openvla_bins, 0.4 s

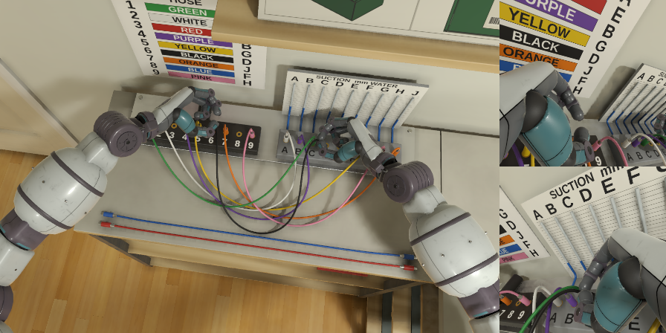R 177 -66 1098, -81 7 58, 15 -93 33, 0, tips 24 48 134, 28 65 136, 9 56 78. L -78 -116 1063, 82 31 48, -14 93 -35, 3, tips 24 -41 133, 27 -75 135, 9 -55 93. Base. Camera 1094, -1 -35 -94

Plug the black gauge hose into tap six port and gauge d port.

129 129 134 128 128 128 0 128 128 128 128 128 128 128 128 128 128 128 128 128 128 128 8 128 128 128 128 128 128 128 128 128 128 128 128
